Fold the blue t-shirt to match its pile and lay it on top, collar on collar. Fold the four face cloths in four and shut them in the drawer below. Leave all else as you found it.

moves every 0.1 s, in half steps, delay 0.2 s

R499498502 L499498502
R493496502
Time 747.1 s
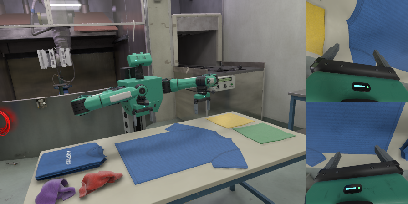C513 R477610568501600500416500445110e387569550 L580608603500600500416500445110e620567686

R484494498
R466490494498502499500
R452486491498504499500
R436482489498506499500
R427478485498506499500
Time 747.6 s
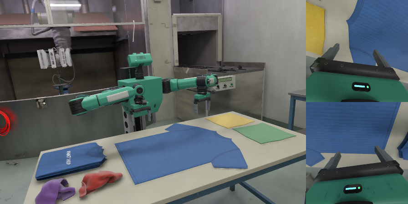C513 R471608567501600499416500446110e379570553 L580608603500600500416500445110e620566686

R419476482498506499500
R417478482500506500500
R418478484500506500500
R418476484497506501500
R421476483497506501500
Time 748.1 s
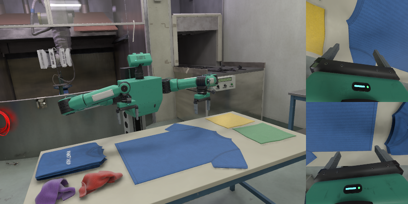C513 R449602562502600498413501451110e358571565 L580608603500600500416500445110e619567686

R421476483
R419476482498506499500
R418478484498506499500
R418476484497506501500
R419476482497506501500
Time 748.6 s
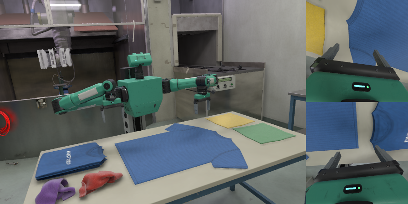C513 R427596557503600496410501456110e341573581 L580608603500600500416500445110e619567686

R419476482498506499500
R419476482498506499500
R421476483497506501500e474514541
R420476485497506501500e480516537 Le500504496
R427478485499506502500e481510533
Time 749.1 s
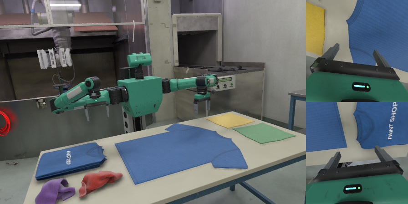C513 R405590551503600494408501461110e331576597 L580608603500600500416500445110e619567686

R437480487500506500500e483496534 Le500500500
R450486492e485492529
R465488495497502501500e489494517
R482492497e497496507
R494496500e500498500
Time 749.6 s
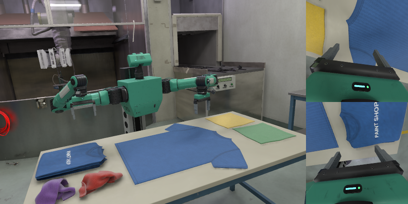C513 R389586548503600494407501464110e327577605 L580608603500600500416500445110e619567686

Re501498496
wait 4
R502496505
hold
hold
R502498505500500500460 L499498504500500500460
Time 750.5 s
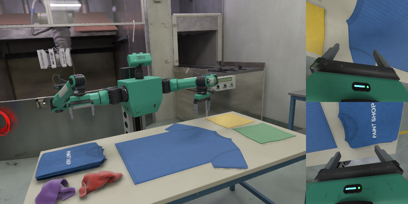C513 R388586548503600493406500465110e326577606 L580608603500600500416500445110e619567686

R509502510500500500460 L492498510500500500460
R518508515500500500460 L485500518500502500460
R532516523502500501465 L472500528500504500460
R544524531 L460502538500506500475
R554534538502500501500 L451506546500506500500
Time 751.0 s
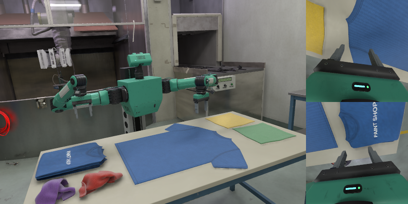C513 R391587549503600494406500465052e327576605 L578608605501600500416500446060e620567687

R561542542502500501500 L443510553500508500500
R564548541504500501500 L441514555499510502500e501500509
R562550540 L443518555499510502500
R560554540503500499500 L443524555502508501500
R558556539504500500500 L443528555502510501500
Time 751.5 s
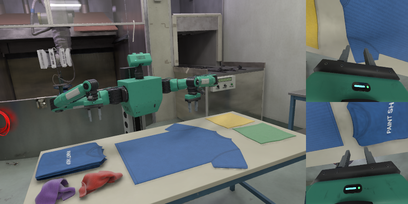C513 R406599559501600496406499465045e329575601 L563611617501600499412500452045e621567690

R554560538 L444532552499510502500
R551562534502500501500 L447536550499510502500
R550564532502500501500 L449540549502510501500
R549568529503500499500 L450546547502510501500
R543572527 L456554543500508500500e494520481
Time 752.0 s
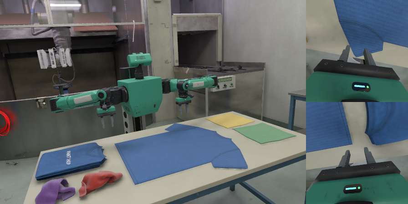C513 R422615568500600499406499465045e333575592 L548620631500600499408500460045e620572688

R538572525 L462558537e498526482
R531564520 L470556529
R526556516 L479550522
R517542511 L486538514
R512526509 L492526510
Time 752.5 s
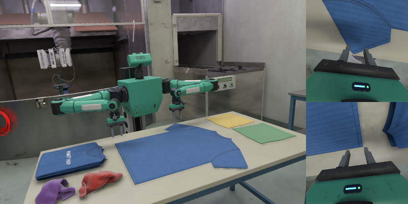C513 R432635574500600500406500465045e340578583 L538635640501600500406500465045e619580683

R505510504
R501502503 L499502504
hold
hold
hold
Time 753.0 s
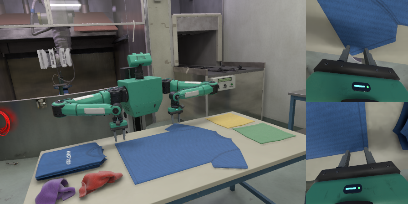C513 R434640575500600500406500465045e341579581 L536640642500600500406500465045e619582683

hold
L501498503
R500498500
L501498503
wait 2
R499502502 L499504504
R499508502 L499510504
R499516502 L497516501
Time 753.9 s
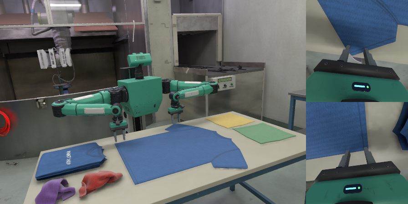C513 R434640575500600500406500465045e341579581 L536640642500600500407500465045e619582683

R501520503 L496520499
R502518501 L496520500
R500512500 L497514501
R499504502
hold
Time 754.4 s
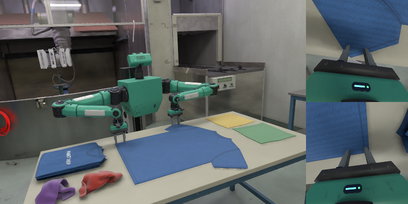C513 R434645575500600500406500465045e342579581 L536645642500600500406500465045e618585682

hold
hold
R499502502502500501497 L499504502500500500497
hold
R499502502500500500497
L499504502502500501497
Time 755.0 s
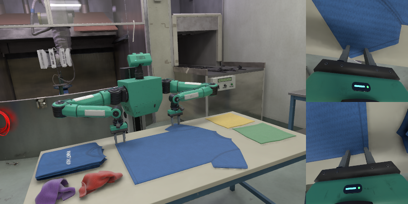C513 R434645575500600500406500465043e342580581 L535645642500600499406500465042e618585682

R501502503500500500497
L501504503500500500497
R499502502500498500497
L501504503500500500497
R499502502500500500497
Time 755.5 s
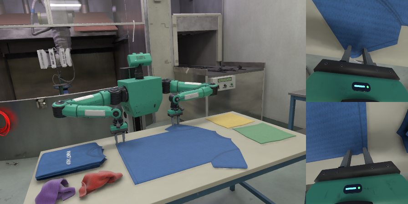C513 R434645575500600500406500465034e342580580 L535645642500600500406500465036e619585682

L501504503500500500497
R499502502500500500497
L501504503501500498497
R499502502502500501497
L499504502500500500497
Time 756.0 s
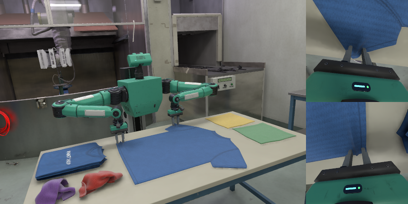C513 R434645575500600499407500465029e342580581 L535645642500600500406500465028e618585682

R501502503500500500497
L501504503500500500497
R499502502500500500497
L501504503500500500497
R499502502500500500497
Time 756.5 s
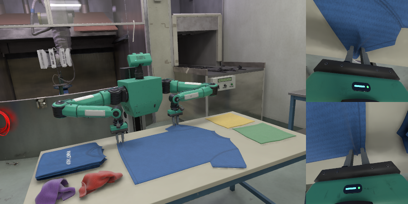C513 R434645575500600500406500465020e342580580 L535645642500600499406500465022e619585682

L501504503500500500497
R499502504500500500497
L501504503503500499497
R499502502500500500497
L501504503500500500497
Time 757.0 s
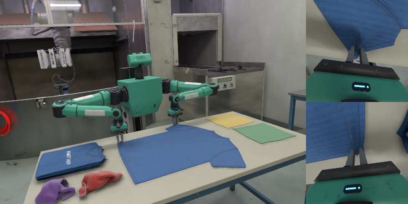C513 R434645575500600499407500465015e342580581 L535645642500600499406500465014e618585682

R499502502502500501497
L501504503500500500497
R499502502500500500497
L501504503501500498497
hold
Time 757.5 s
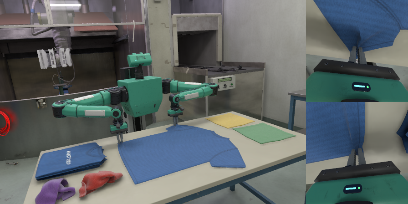C513 R434645575500600500407500464005e342580581 L535645642500600500406500465007e619585683

L501504503500500500500
hold
R499502502500500500496
L501504503500500500508
hold
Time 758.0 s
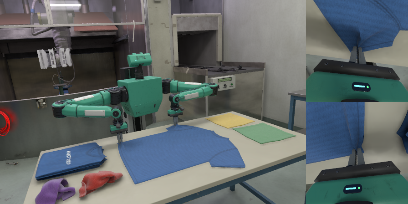C513 R434645575500600500407500465003e342579581 L535645642500600500406500465004e619585683

hold
hold
R499502502500500500508
hold
R499502502500500500508
hold
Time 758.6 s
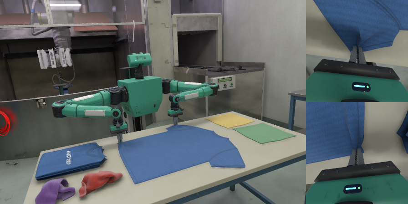C513 R434645575501600500406501465005e341579581 L535645642500600499406499465005e619585683

hold
R499502504501500503492 L501504503501500498492
hold
R499502502500500500500
hold
hold
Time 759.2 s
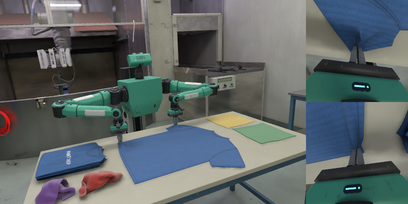C513 R434645575500600500406500465003e342580581 L535645642500600500406500465004e618585682

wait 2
R499496502502500501500 L502494501502500501500
R500488500504500501500 L503480497
R501482496504500501500 L504466491504500501500
R502478494505500504500 L505456487504500501500
R504474491507500505500 L508448479506500502500
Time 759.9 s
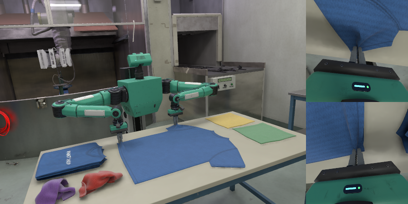C513 R434643574500600502406501465003e342579580 L536642641500600501406500465004e619583682

R507470488509500504500 L512442473506500502500e500458489
R508470486509500504500 L515440467507500503500
R507470481509500504500 L514442463507500503500
R508472479509500504500 L516446457507500503500
R508474478509500504500 L520448454506500502500
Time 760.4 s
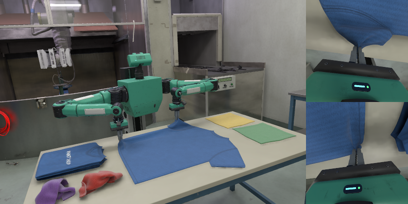C513 R436636571497600509406500465003e345579576 L539627633497600507406500465004e618574679

R509474476509498505500 L521452450506500500500
R509476476509498505500e523494474 L520456448506500500500
R512480475509500504500 L521460444506500502500
R511480472507500503500 L525464441506500502500
R511482472507500503500 L525470439506500502500
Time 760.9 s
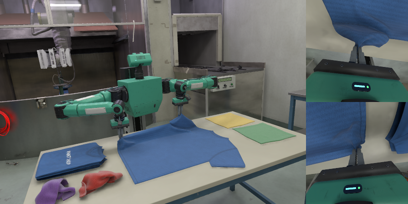C513 R438630564493598518407500465003e351579571 L544614619495599513406500465004e615568673

R511486470509500504500 L523476438506500502500
R514488469509500505500 L524480436506500502500
R514490469507500505500 L527486435506500502500e479474466
R513492471507500503500 L527492435506500502500e475464465
R511496470509500504500 L524496436504500501500e472480460
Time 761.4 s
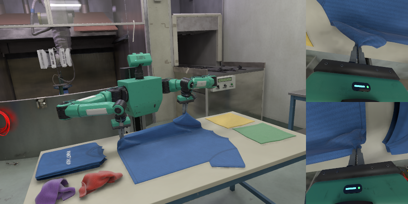C513 R442626555490596527406500465003e358579565 L550607602492598520406500465004e610564663

R511498470509500504500 L524504436506500502500e471498457
R513502471509500504500 L526512437506500502500
R513504471507500505500 L525516439506500500500
R511506472507498505500 L524522443506500500500e464500454
R510508474509498504500 L523526445504500501500e463494456
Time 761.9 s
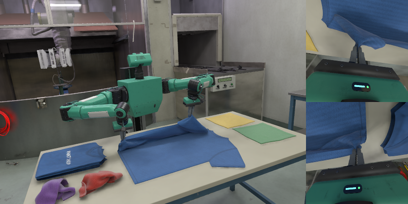C513 R445626546487593535406500465003e365581560 L557608584490596526406499465004e602563652

R509510476509500504500 L522530446504500501500e461504455
R510514478507500503500 L521536450506500502500
R510516478507500503500 L520540454506500502500
R510516480509500504500 L516546457504500501500
R509518482509500504500e532498484 L515548461504500500500
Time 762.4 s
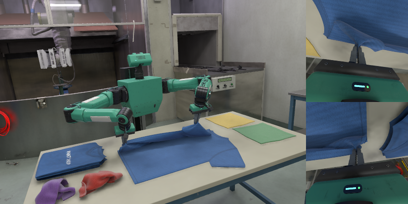C513 R448629539484589543407500464003e373583556 L563617568487594532407500465004e592565640

R506520485509500505500e532490484 L515550467506500500500
R505520487507500505500 L512552473506500502500
R505518491507500503500 L510548480504500501500
R505516493506500502500e520500493 L508540486504500501500
R501512496504500501500e518492492 L504528491
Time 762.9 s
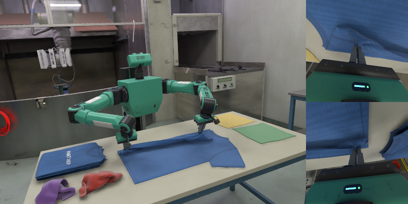C513 R450635534481584551406500465003e379583553 L567630558485592537407500464004e580575630

R501508498e513492494 L501520496502502501500
R500502500502500501500e510498495 L502510501
hold
hold
hold
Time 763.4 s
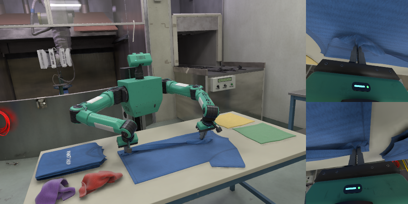C513 R450638532480582554406500465003e381581552 L568637556485591540406500465004e575578627

hold
hold
L500498504
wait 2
R500494506 L499490508
R498490510 L497482514
R497484514 L495470519
R494478515498498499500e501500498 L491460524e520476514
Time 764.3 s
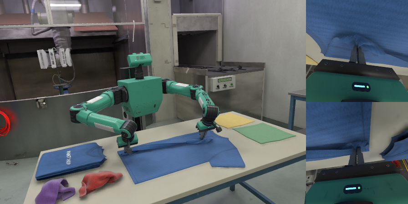C513 R450637533480582554406500465003e381581552 L568635556485591540406500465004e578577628

R493474519e488492504 L491452531e526472516
R491472524498500499500 L488446536e529468524
R491474529 L486444542e531472525
R491476529498500499500 L486446544e528462528
R489480530 L484454547e526458527
